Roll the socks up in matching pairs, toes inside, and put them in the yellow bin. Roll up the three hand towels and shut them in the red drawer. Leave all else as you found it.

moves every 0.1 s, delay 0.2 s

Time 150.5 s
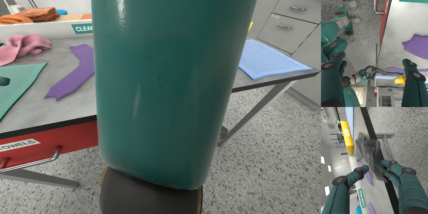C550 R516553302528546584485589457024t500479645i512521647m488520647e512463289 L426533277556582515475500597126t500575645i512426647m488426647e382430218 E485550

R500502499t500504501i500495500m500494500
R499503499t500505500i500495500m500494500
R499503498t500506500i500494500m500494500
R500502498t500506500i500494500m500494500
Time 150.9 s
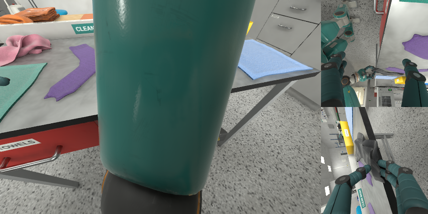C550 R516554301528546584485589457013t500484646i512515647m488513647e512464289 L426533277556582515475500597126t500575645i512426647m488426647e382430218 E485550

R500502499t500505500i500494500m500494500
Rt500506500i500494500m500494500
Rt500507499i500494499m500493499
Rt500507499i500493499
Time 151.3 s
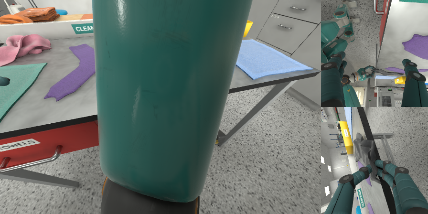C550 R516555300528546584485589457001t500490646i512509647m488507647e512465288 L426533277556582515475500597126t500575645i512426647m488426647e382430218 E485550

Rt500505498i500496499m500494498
Rt500510496i500492497m500491496
Rt500515493i500488495m500487494
Rt500518491i500486493m500484493
hold
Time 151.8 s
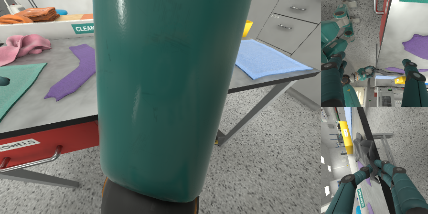C550 R516555300528546584485589457000t500491647i512506648m488506649e512465288 L426533277556582515475500597126t500575645i512426647m488426647e382430218 E485550

Ri500487494
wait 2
R500497501497500501500
R500494503493500502500
R501490505489500504500
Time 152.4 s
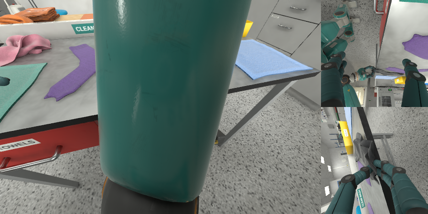C550 R516555300528546584485589457000t500491647i512505648m488506648e512465288 L426533277556582515475500597126t500575645i512426647m488426647e382430218 E485550

R502488506486500505500
R502487506484500505500
R503487506484500505500
R503487506484500505500
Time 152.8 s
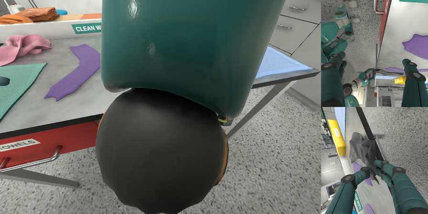C550 R517551302525562574479578441000t500491647i512505648m488506649e519454294 L426533277556582515475500597126t500575645i512426647m488426647e382430218 E485550

R503488506485500505500
R503488507485500505500e537470506
R504488507484500505500
R505488507484500505500
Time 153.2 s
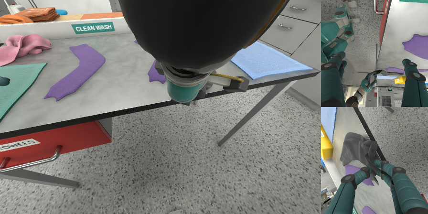C550 R518546304519580557474561425000t500492647i512505648m488506649e535440299 L426533277556582515475500597126t500575645i512426647m488426647e382430218 E485550

R505490506485500504500
R505489507485500505500
R505489507484500505500e542490500
R506489507484500505500e544497500
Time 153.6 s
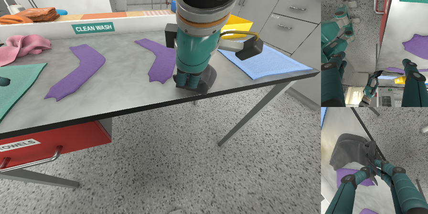C550 R519541306513592537470539413000t500492647i512505648m488506649e551429300 L426533277556582515475500597126t500575645i512426647m488426647e382430218 E485550

R506490506485500505500e538500499
R505491506487500504500
R503495503490499503500
hold
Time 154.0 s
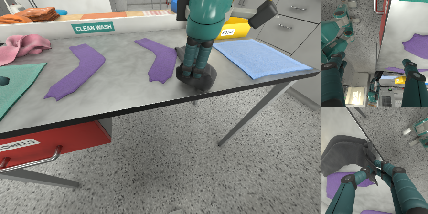C550 R521537308506598518468519407000t500492647i512505648m488506649e569426300 L426532277556582515475500597126t500575645i512426647m488426647e382430218 E485550

R500500501499500500500
R500500500
hold
hold
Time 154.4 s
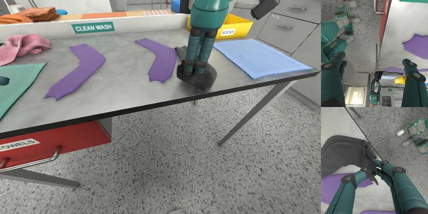C550 R521535309503600509468510406000t500492647i512505648m488506649e574426300 L426532277556582515475500597126t500575645i512426647m488426647e382430218 E485550

hold
R501499502497501501500
R502498505493501502500
R503498508488502504500
R505498510485502505500
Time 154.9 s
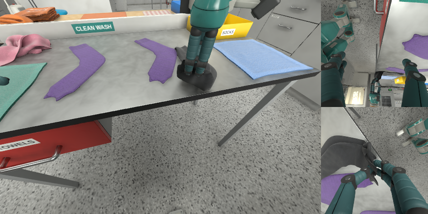C550 R521535309502600508467508406000t500492647i512505648m488506649e575427300 L426532277556582515475500597126t500575645i512426647m488426647e382430218 E485550

R505499511484502506500
R505499511484503506500
R505501511484502506500
R505502512485501506500
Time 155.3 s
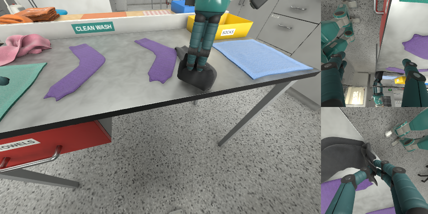C550 R523534313495599487465487407000t500492647i512506648m488506649e583433300 L426532277556582515475500597126t500575645i512426647m488426647e382430218 E485550

R506504513486501506500
R506506513486501506500e498523505
R506508512486501506500e494525505
R505508511486501506500e492527505
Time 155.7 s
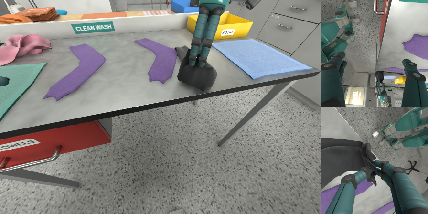C550 R525535318486593466464463414000t500492646i512506648m488506649e587443302 L426532277556582515475500597126t500575645i512426647m488426647e382430218 E485550

R505509511488501505500e491526505
R505511510490501505500
R504510509491501504500
R504511508491501503500e490530502
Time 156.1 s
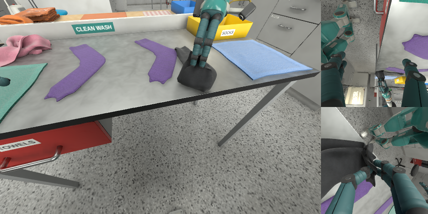C550 R527538323478583448467444424000t500492646i512506648m488506649e584455304 L426533277556582514475500597126t500575645i512426647m488426647e382430219 E485550

R503512507492500503500e488533501
R503513506493501503500
R502510504495501503500
R501509500496500502500
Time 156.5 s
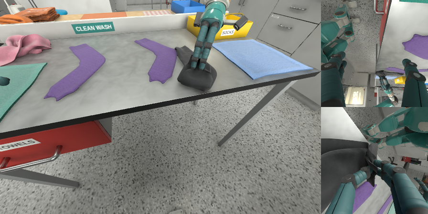C550 R529543326473574438470432433000t500492646i512506648m488506649e579468305 L426533277556582514475500597126t500575645i512426647m488426647e382430219 E485550

R500504500
R500501500
hold
hold
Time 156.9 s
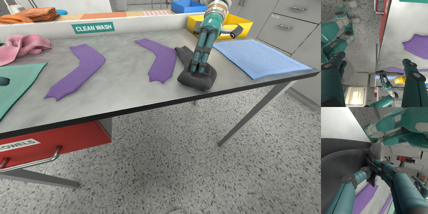C550 R529546327471569434472427437000t500492646i512506648m488506649e575474305 L426533277556582515475500597126t500575645i512426647m488426647e382430218 E485550

hold
R501502503
R503504506
R503506506499500500500
R503505505
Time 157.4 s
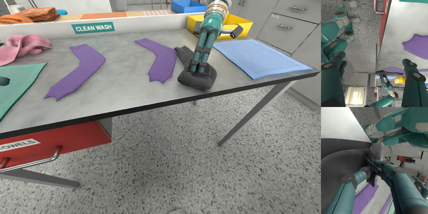C550 R529546328471569434472428437000t500492646i512506648m488506649e574475305 L426533277556582515475500597126t500575645i512426647m488426647e382430218 E485550

R501503503
hold
R500500500
hold
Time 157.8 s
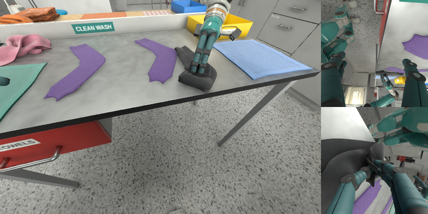C550 R530548330471568433472427438000t500492646i512506648m488506649e570478304 L426533277556582515475500597126t500575645i512426647m488426647e382430218 E485550

Rt500516493i500488494m500485493
R500499500t500509495i500493496m500491495
R501498501t500498498i500504498m500503497
R501498501t500489499i500511499m500511498
R500498501501499499500t500488500i500512499m500512498
R500498501t500489500i500511500m500511499
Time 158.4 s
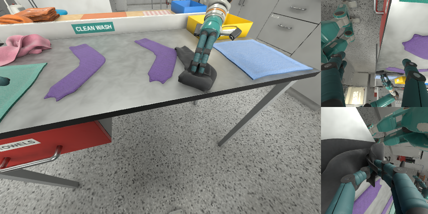C550 R531548330471569433472427438000t500492646i512507647m488507648e570478304 L426533277556582515475500597126t500575645i512426647m488426647e382430218 E485550

R500498501501500500500t500496500i500505500m500505500
R501498502502500500500
R501497503503500499500
R502496504504500498500
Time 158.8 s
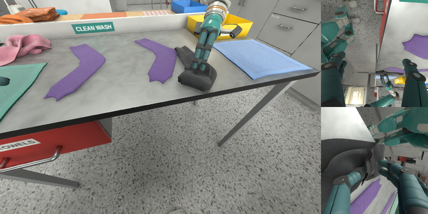C550 R531547330472569434472428437021t500480645i512518646m488518646e571477305 L426533277556582515475500597126t500575645i512426647m488426647e382430218 E485550

R503495506505500498500
R503494507505500497500
R503495507505500497500
R502496505505500498500
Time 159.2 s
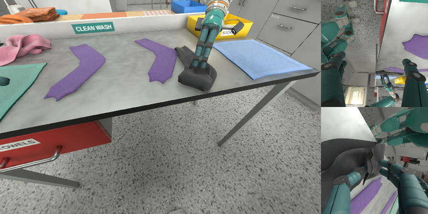C550 R531545332473574438470433432021t500481645i512519646m488519646e574473305 L426533277556582515475500597126t500575645i512426647m488426647e382430218 E485550

R502497504
R501498502502500499500
hold
hold
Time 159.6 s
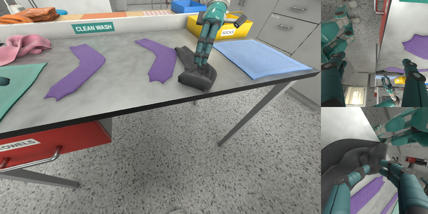C550 R533544335476579443468438428021t500481645i512519646m488519646e576469305 L426533277556582515475500597126t500575645i512426647m488426647e382430218 E485550

hold
R499499498503501499500t500491500i500508500m500508500
R498497496506501497500
R497495493510502494500
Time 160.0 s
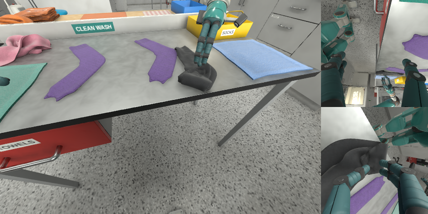C550 R533544335476579444468439428021t500481645i512519646m488519646e576469305 L426533277556582515475500597126t500575645i512426647m488426647e382430218 E485550

R495495491513503493500i500504500
R494495490515503493500
R494496490515503493500m500501500
R494497490515503492500
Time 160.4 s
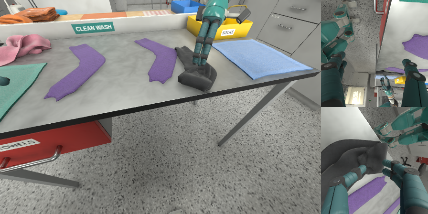C550 R532543333480586454462450422036t500472645i512526646m488526647e584460304 L426533277556582515475500597126t500575645i512426647m488426647e382430218 E485550

R495498490514502492500
R494498490514502493500
R494498490515503493500
R494499490515503492500e488477499
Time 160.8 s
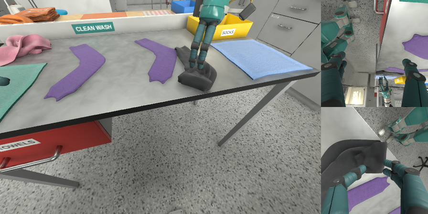C550 R529541328490597478454476415038t500472645i512527646m488527647e588449302 L426533277556582515475500597126t500575645i512426647m488426647e382430218 E485550

R494500490514503492500e483479500
R493504489514502492500
R493509488514501492500
R493512490513500493500
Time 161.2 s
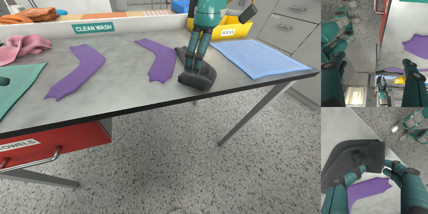C550 R527541324500600499449500414038t500472645i512527646m488527647e583440302 L426533277556582515475500597126t500575645i512426647m488426647e382430218 E485550

R495513494512500494500
R497514497507500496500
R499514499
R501512501
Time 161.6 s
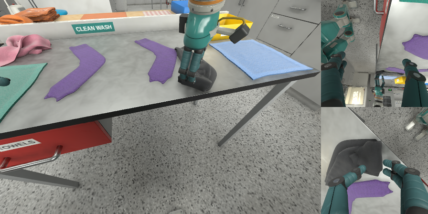C550 R525546320511598519450522416038t500472645i512527646m488527647e572438304 L426533277556582515475500597126t500575645i512426647m488426647e383430219 E485550

R501509501
R501505501
hold
R500500500
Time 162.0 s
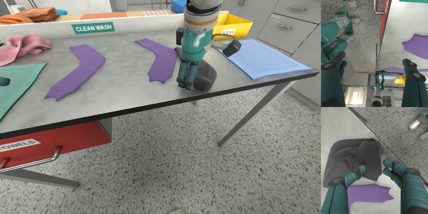C550 R524551320513597521450524417038t500472645i512527646m488527647e570442305 L426533277556582515475500597126t500575645i512426647m488426647e382430218 E485550

hold
Rt500504500i500496500m500496500
Ri500495500m500495500
R500501500t500504500
Rt500504500i500495500m500495500
Rt500504500i500495500m500495500
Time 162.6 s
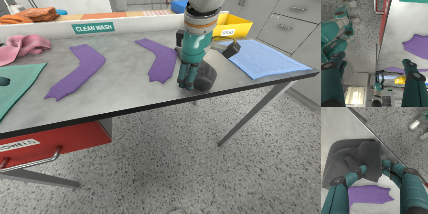C550 R525551320513597520450524417032t500475645i512524646m488524647e570442305 L426533277556582515475500597126t500575645i512426647m488426647e382430218 E485550

Rt500504500i500495500m500495500
Rt500504500i500495500m500495500
Rt500504500i500495500m500495500
Rt500504500i500495500m500495500
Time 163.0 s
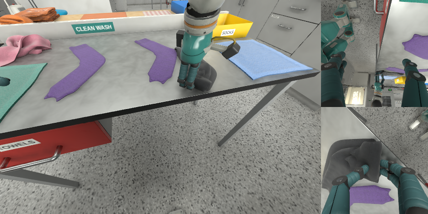C550 R525552320513597520450524417022t500479645i512519646m488518647e570443305 L426533277556582515475500597126t500575645i512426647m488426647e382430218 E485550

Rt500504500i500495500m500495500
Rt500504500i500495500m500495500
Rt500504500i500495500m500495500
Rt500505500i500495500m500495500
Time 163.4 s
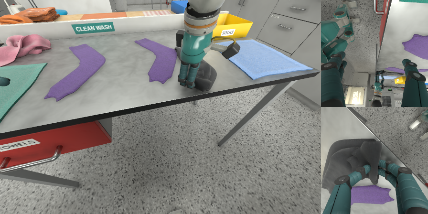C550 R525552320513597520450524417014t500483645i512514647m488514647e570443305 L426533277556582515475500597126t500575645i512426647m488426647e382430218 E485550

Rt500505500i500495500m500494500
Rt500505500i500494500m500494500
Rt500506499i500494499m500494499
Rt500502499i500493499m500493499
Ri500492499m500492499
hold
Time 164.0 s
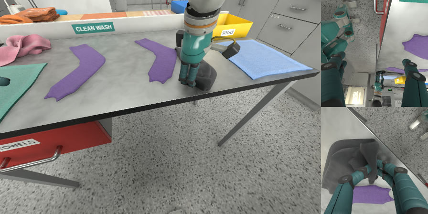C550 R525552320513597520450524417005t500486647i512508648m488508648e570443305 L426533277556582515475500597126t500575645i512426647m488426647e382430218 E485550

Rt500509497i500495497m500495497
Rt500514495i500493496m500492496
Rt500518493i500490494m500490494
Ri500490495
R500500499
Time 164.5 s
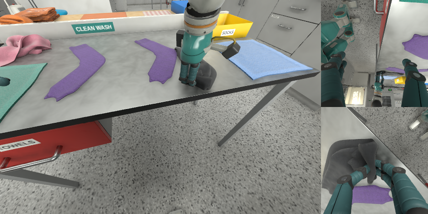C550 R525552320513597520450524417004t500484647i512505648m488505648e570443305 L426533277556582515475500597126t500575645i512426647m488426647e382430218 E485550

R499501499
hold
hold
R500501500
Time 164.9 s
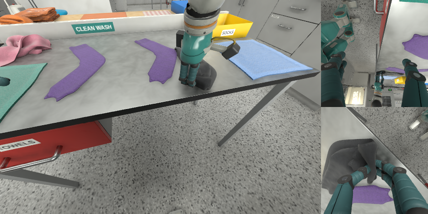C550 R524552320513597520450524417003t500486647i512506647m488506648e570443305 L426533277556582515475500597126t500575645i512426647m488426647e382430218 E485550

hold
R500501499
hold
R500501500
R500501501
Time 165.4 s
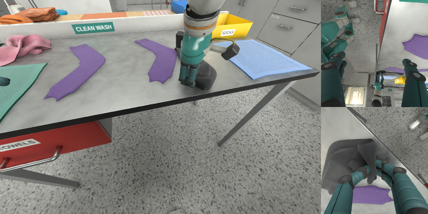C550 R524552320513597520450524417003t500486647i512506647m488506648e570443305 L426533277556582515475500597126t500575645i512426647m488426647e382430218 E485550

R501501502
R501500502
R501500502
hold
hold
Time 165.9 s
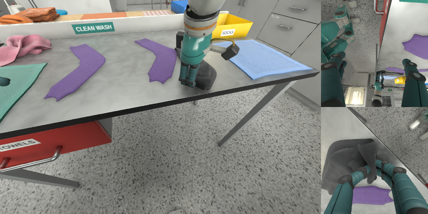C550 R525552320513597520450524417003t500486647i512506647m488506648e570443305 L426533277556582515475500597126t500575645i512426647m488426647e382430218 E485550

hold
R501498499
R501495498498500501500e503493499
R501491497497500502500
R501488496496500503500
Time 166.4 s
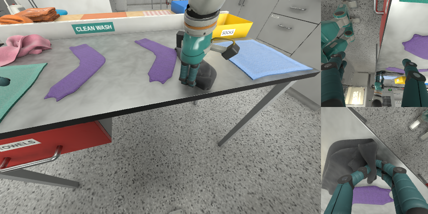C550 R525552320513597520450524417003t500486647i512506647m488506648e570443305 L426533277556582515475500597126t500575645i512426647m488426647e382430218 E485550

R501487496495500503500
R501488496495500503500
R502488495494498503500
R502487494493495503500
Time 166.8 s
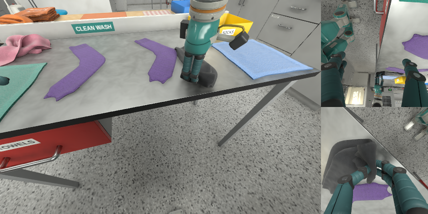C550 R525547319509598515449517415003t500486647i512506647m488506648e574439304 L426532277556582515475500597126t500575645i512426647m488426647e382430218 E485550

R502487493492494504500
R503487493491494504500
R502490495491494504500
R502492498491494504500
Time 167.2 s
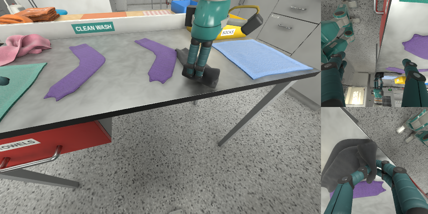C550 R526541316503600505454506411003t500486647i512506647m488506648e581436302 L426532277556582515475500597126t500575645i512426647m488426647e382430218 E485550

R502495502489494504500
R503496506487493504500
R503498509486493505500
R504499512485493505500
